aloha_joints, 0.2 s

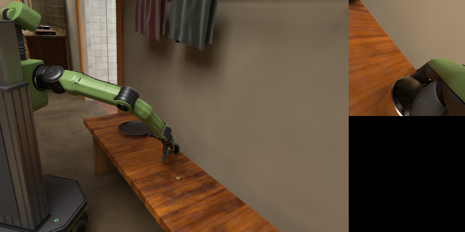R joints -53 84 65 16 98, 297 -668 51, 1 2 -100, 95 -30 0, 96, tips 15 -12 123, 21 106 124, 4 106 125, -13 107 122. Torso joints 403. Camera -913 -887 796, 92 15 -37, 19 -98 7
[-0.924, 1.461, 1.129, 0.273, 1.715, 1.00, 0.015, -0.012, 0.123, 0.021, 0.106, 0.124, 0.004, 0.106, 0.125, -0.013, 0.107, 0.122, 0.403]

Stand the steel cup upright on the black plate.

[-0.924, 1.462, 1.129, 0.275, 1.714, 1.00, 0.015, -0.008, 0.124, 0.021, 0.102, 0.125, 0.004, 0.102, 0.125, -0.013, 0.103, 0.122, 0.403]
